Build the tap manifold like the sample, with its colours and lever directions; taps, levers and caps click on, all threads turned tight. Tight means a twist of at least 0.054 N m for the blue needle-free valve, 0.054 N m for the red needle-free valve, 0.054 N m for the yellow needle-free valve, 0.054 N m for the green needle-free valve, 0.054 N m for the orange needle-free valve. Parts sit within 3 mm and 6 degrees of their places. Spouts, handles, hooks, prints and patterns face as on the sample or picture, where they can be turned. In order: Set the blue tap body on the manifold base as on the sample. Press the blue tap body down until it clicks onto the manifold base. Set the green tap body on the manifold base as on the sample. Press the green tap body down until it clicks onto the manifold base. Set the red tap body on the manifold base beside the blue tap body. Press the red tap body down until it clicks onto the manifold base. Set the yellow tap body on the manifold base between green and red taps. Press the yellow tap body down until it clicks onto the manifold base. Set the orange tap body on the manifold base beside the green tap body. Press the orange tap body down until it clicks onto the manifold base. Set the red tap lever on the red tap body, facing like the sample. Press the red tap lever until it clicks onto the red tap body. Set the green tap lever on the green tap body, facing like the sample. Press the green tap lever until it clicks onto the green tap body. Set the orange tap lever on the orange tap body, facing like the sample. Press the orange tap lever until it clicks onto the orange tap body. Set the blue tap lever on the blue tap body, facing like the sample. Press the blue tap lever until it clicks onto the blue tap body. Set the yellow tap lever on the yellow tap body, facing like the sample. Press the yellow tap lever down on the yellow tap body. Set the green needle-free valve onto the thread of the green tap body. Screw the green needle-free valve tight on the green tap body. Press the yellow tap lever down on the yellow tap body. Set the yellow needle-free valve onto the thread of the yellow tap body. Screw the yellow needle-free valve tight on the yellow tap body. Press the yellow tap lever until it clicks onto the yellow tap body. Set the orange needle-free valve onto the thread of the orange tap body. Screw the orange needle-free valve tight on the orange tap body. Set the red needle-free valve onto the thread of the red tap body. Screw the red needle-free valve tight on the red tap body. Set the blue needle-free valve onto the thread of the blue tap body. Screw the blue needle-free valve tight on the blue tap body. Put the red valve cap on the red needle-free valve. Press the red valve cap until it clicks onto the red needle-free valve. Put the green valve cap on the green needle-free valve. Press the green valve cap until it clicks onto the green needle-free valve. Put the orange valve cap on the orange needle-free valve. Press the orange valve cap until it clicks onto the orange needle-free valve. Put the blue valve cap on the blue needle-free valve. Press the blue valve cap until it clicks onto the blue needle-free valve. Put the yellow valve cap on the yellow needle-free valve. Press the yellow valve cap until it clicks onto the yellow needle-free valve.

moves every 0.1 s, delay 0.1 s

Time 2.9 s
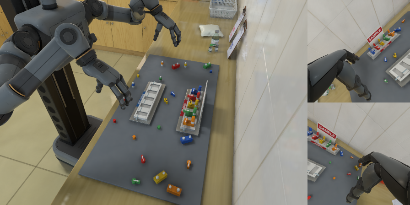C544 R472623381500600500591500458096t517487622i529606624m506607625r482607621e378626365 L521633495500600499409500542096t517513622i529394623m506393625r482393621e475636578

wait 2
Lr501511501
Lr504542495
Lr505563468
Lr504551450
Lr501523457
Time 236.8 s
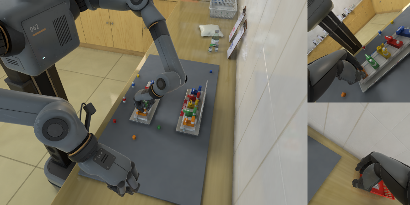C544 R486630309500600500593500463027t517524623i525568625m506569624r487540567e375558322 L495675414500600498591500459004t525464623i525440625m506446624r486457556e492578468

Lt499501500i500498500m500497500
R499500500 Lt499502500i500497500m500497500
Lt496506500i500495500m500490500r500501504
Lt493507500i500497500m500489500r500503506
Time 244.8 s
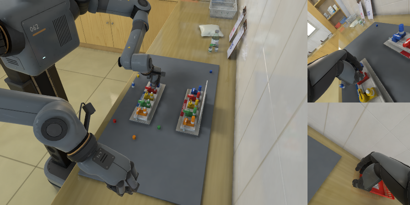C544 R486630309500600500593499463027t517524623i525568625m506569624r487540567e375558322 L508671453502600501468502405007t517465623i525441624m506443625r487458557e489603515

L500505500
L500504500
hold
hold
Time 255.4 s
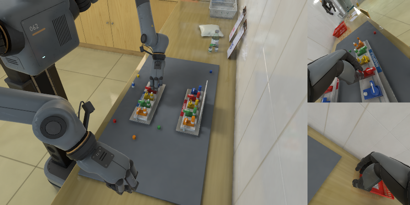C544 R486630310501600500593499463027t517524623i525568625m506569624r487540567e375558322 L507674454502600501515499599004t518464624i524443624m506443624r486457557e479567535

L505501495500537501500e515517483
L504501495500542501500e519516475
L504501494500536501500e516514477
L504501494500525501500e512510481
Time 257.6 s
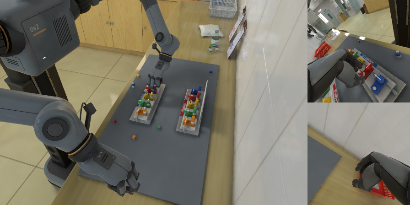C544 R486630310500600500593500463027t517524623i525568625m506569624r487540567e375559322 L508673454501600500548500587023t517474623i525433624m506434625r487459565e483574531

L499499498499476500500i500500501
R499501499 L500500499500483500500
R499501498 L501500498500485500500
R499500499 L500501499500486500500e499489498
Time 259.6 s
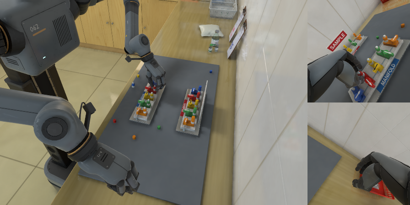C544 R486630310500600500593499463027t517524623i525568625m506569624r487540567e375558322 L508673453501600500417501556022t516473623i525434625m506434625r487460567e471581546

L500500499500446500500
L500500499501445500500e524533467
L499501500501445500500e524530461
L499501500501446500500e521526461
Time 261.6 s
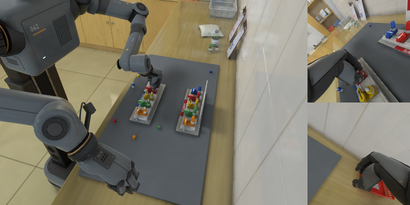C544 R486630310500600500593500463027t517524623i525568625m506569624r487540567e375558322 L508674453500600499457499410011t517467623i525440625m506439624r487460567e485609518

Lt500496500
Lt500499500i500503500m500501500
Lt501489496i499509497m500507497r500500498
Lt502479491i499513495m500511495r500500497
Lt503475489i499514494m500512494
L500499500500502500500t503479491i499511496m500509496r500500497
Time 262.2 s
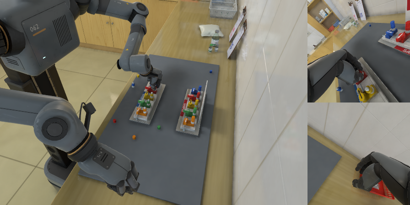C544 R486630309500600500593500463027t517524623i525568625m506569624r487540567e375558322 L508674453500600499457499410006t517463623i525441624m506440624r487460565e485609518

L500499500500510500500t503479491i499512496m500510496r500500497
L500499501500520500500t503478491r500500497
L500499501500533499500i499513495m500511495r500500497e498481519
L500500501500543499500t504477490i499514495r500500497
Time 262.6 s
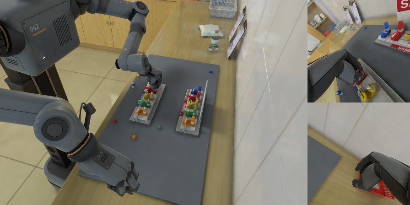C544 R486630309500600500593500463027t517524623i525568625m506569624r487540567e375558322 L508674453500600499444499417005t517463623i525441624m506440624r487460561e485607520

L500500501500548500500t504475489m500512495
L501499500500549500500r500499498e487471533
L501500500500549500500m500511495
L501500500500549500500r500499499
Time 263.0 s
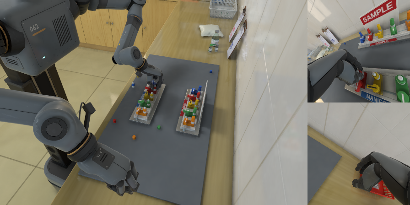C544 R486630310500600500593499463027t517524623i525568625m506569624r487540567e375558322 L507674453501600499404500471005t517463623i525441624m506441624r487460558e481596532

L501499500499549500500
L502499500499549500500r500499499
L502500500500550500500e485473515
L502499500500548500500
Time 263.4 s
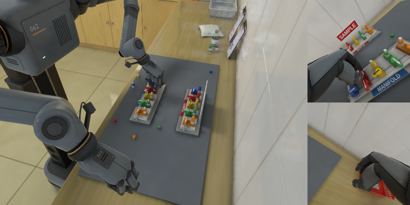C544 R486630310500600500593499464027t517524623i525568625m506569624r487540567e375558322 L507674454501600500409501542005t517463623i525442624m506441624r487458557e473585545

L502499499499542501500
L501500499499538501500
L501499499499531500500
L502499498499520500500
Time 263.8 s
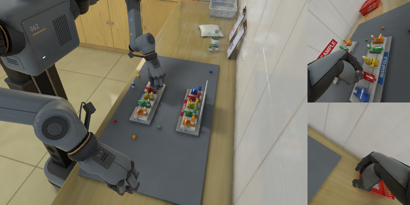C544 R486630310500600500593499464027t517524623i525568625m506569624r487540567e375558322 L507674454500600500453500588005t517463623i525442624m506441624r487458557e471576545

L502499497500512500500
L502499497500510500500
L501499497499510500500e508487488
L501499497499509500500
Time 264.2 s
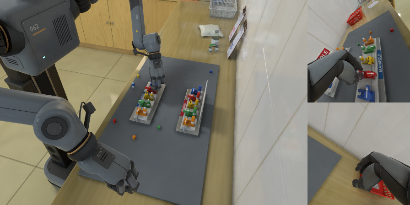C544 R486630310500600500593499463027t517524623i525568625m506569624r487540567e375558322 L507674454500600500475500597005t517463623i525442624m506442624r487458557e475569541

L501499496500509500500e513478477
L505499498501509499500e511482480
L504499499501509499500
L503499498500509499500
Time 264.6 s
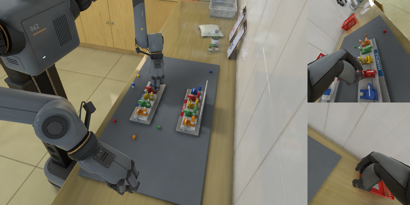C544 R486630310501600500593499464027t517524623i525568625m506569624r487540567e375558322 L507674454500600500489500599005t518463623i525442625m506442623r487458557e479562534

R501500500 L503500498500512500500
L503500498500521500500
R501501500 L503500498500529500500
L503500498500534501500t501474488i499514494m500508496r500499500e511517490
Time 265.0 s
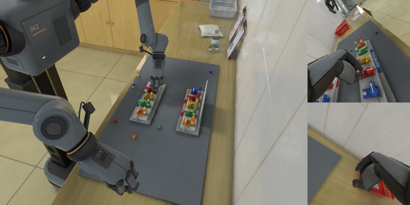C544 R486630310501600500593499463027t517524623i525568625m506569624r487540567e375559322 L507674454501600500510500599005t518463623i525441625m506442623r487458557e479568536

L503500497500541501500
L502500497500542500500
L502499497499534500500e515510478
L502499497499522500500
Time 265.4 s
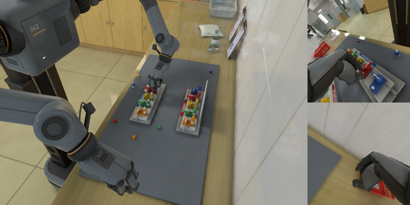C544 R486630310500600500593499463027t517524623i525568625m506569624r487540567e375559322 L508674454501600499562500578004t518463623i525441624m506442624r486457556e484575530

R499500498 L501499496500511500500t500475489m500509496
hold
hold
hold
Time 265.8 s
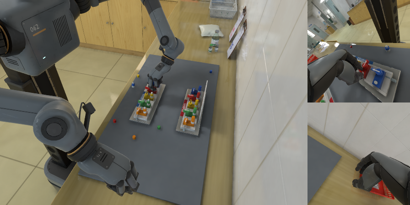C544 R486630309500600500593499463027t517524623i525568625m506569624r487540567e375559322 L508674454500600499577500564005t518463623i525441624m506442624r486457556e487576526

Lt500484494i499509497m500506497
Lt500496499i500502500m500502500
Lt500501500i500499500m500499500
Lt500501500i500499500m500498500
Lt499501499i500498499
Lm500498500
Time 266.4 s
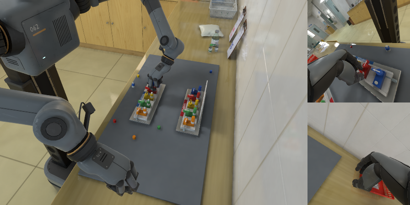C544 R486630309500600500593499463027t517524623i525568625m506569624r487540567e375559322 L508674454500600499577500564009t518465623i525439625m506440624r486457556e487576526

Lt499502500i500497500m500497500
R501500501 L500496500t499506500i501495500m500495500r500502504
L499494500500497500500t499507500r500503506
L499496501500488500500i500498500r500502507
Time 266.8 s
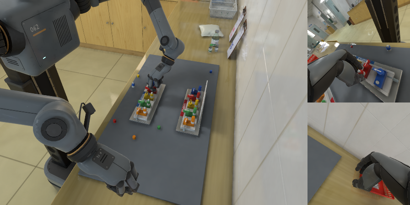C544 R486630309500600500593500463027t517524623i525568625m506569624r487540567e375559322 L508674453500600499577500564015t517468623i525436624m506437624r487458557e487576526

L499499502501476501500t500502500r500501506
L498501502500462500500r500500504
L499500501500456499500e483483521
L499499500499467500500r500500501
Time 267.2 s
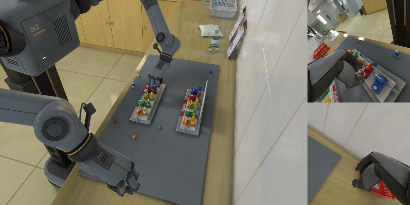C544 R486631309500600500593500463027t517524623i525568625m506569624r487540567e375559322 L508673453500600500551500586023t517473623i525434624m506434624r487460565e482573532

L499499499499480500500
L500500499500485500500
R500500499 L501500499500486500500
L501500499500486499500
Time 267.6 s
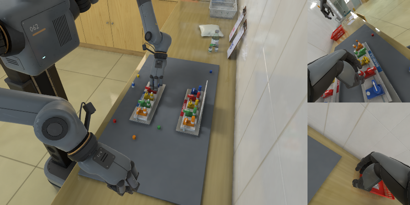C544 R486630310500600500593500463027t517524623i525568625m506569624r487540567e375558322 L508673454500600500515500599023t517473623i525434624m506434624r487460566e479568536

L499500500500486499500e499488497
L500500501500486500500
L499500500499487501500
L498500499499488501500
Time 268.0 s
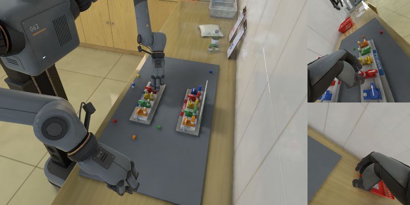C544 R486630309500600500593499463027t517524623i525568625m506569624r487540567e375558322 L508673454501600500493500600023t517473623i525434624m506434624r487460566e478564535

L498500499500488500500
L500500501500487499500
L500499502500487499500e490517513
R500500500 L501499501500487500500
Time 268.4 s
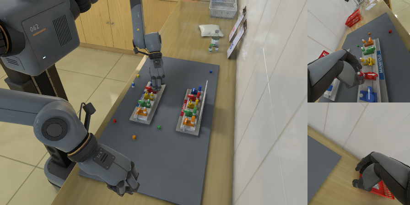C544 R486630309500600500593500463027t517524623i525568625m506569624r487540567e375558322 L507673453500600500475500597022t517473623i525434624m506434624r487460566e474570542

L501500499499487500500
L500500499499487500500
L500500500500486500500
L500500500500475500500
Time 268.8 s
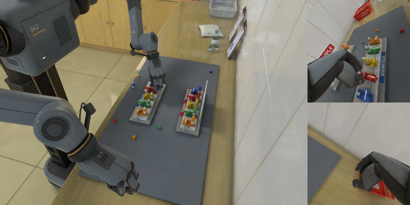C544 R486630309500600500593500463027t517524623i525568625m506569624r487540567e375559322 L508673453500600500457500590022t517473623i525434624m506434624r487460566e471575546

R499500500 L499500499500461500500e499519502
L500500498500451499500
L501500498500447499500e516524485
L500500498500445500500
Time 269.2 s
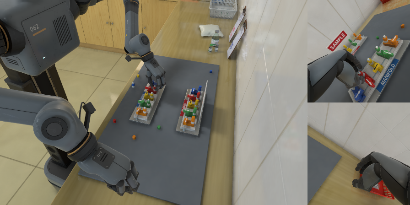C544 R486630310500600500593499464027t517524623i525568625m506569624r487540567e375558322 L508673453500600500417500556023t517473623i525434624m506434624r487460566e471583546

L500500499500445500500
L500501500501446500500e523533466
L500501500501445500500e524527459
L499501499501445500500
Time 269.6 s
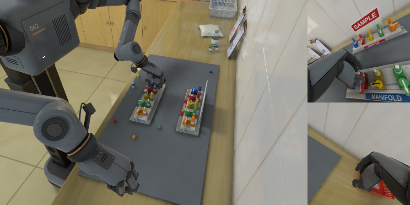C544 R486631309500600500593500463027t517524623i525568625m506569624r487540567e375558322 L508673453500600498403500478023t517473623i525434624m506434624r487460566e480595535

L499501499501446500500e514524462
L499503500502454501500
L500502500502467501500
R501500501 L499502501501480501500
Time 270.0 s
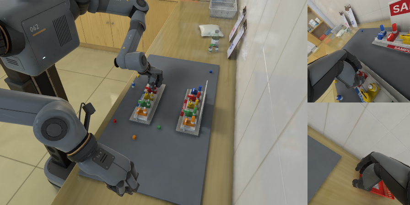C544 R486630309500600500593499463027t517524623i525568625m506569624r487540567e375558322 L508673453501600499446500416022t517473623i525434624m506434624r487460566e486606520

hold
hold
hold
Lt500501500
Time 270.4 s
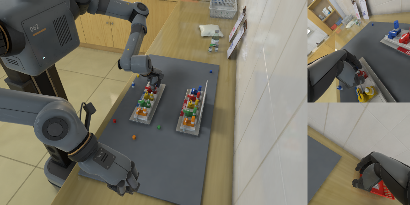C544 R486630309500600500593499463027t517524623i525568625m506569624r487540567e375558322 L508674453500600500462500408023t517473623i525434624m506434624r487460566e486608517

Lt500496500i500504500m500504500
R499500500 L500500499
Li500504500
Lt500497500i500504500m500504500
Li500504500
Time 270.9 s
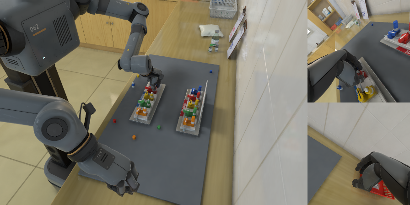C544 R486630309500600500593499463027t517524623i525568625m506569624r487540567e375559322 L508674453500600500461500408015t517469623i525438624m506438624r487460566e486608517

Lt500497500i500505500m500504500
Lt500497500i500499500m500499500
Lt500497501i500499500
Lt500497501
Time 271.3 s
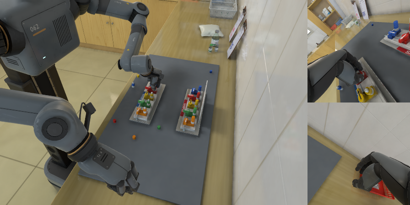C544 R486630309500600500593500463027t517524623i525568625m506569624r487540567e375559322 L508674453500600500461500408010t517467623i525440625m506440624r487460566e486608517

Lt500496500
Lt500498499i500501499
Lt501489496i499507498m500505498r500500499
Lt502481492i499511496m500510496r500500497
Lt503476490i499513496m500512495
L500500500500505500500r500500497
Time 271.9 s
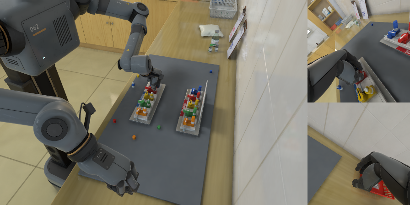C544 R486631309500600500593500463027t517524623i525568625m506569624r487540567e375559322 L508674453500600500461500408006t517463623i525441624m506440624r487460565e486608517

R500499501 L500500501500513500500t503476490i499512496r500500497
L500500501499525500500r500500497
L500500501499538500500t503475489i499512495m500511495r500500497
L500500501500546500500t504474488r500500497e494475527
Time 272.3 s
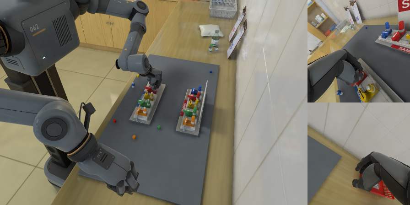C544 R486630309500600500593499463027t517524623i525568625m506569624r487540567e375558322 L508674453500600499444500417005t517463623i525442624m506441624r487460561e486606520

L500500501500549500500i499512495
L501500501500549500500r500499498
L501500501500549500500e482471534
L501499501500549500500
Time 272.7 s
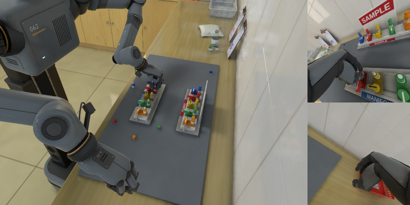C544 R486630310500600500593499463027t517524623i525568625m506569624r487540567e375558322 L507674453500600500403500474005t517463623i525442624m506441624r487460558e481596533

R501501499 L502499500499549500500r500499499
L502499500499549501500
L502499500499549501500
L502499500499547500500e492476506
